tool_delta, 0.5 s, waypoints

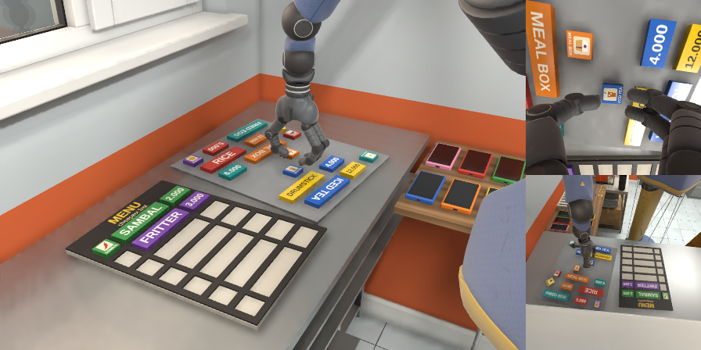R 82 611 1176, -1 100 -1, 84 0 -54, 38, tips 0 -31 159, 15 30 160, -15 29 160. Base. Camera 661, 0 49 87, 100 0 0

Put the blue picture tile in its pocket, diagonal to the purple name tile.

R498499529500500500501t500500500i500500500m500500500 B500500500
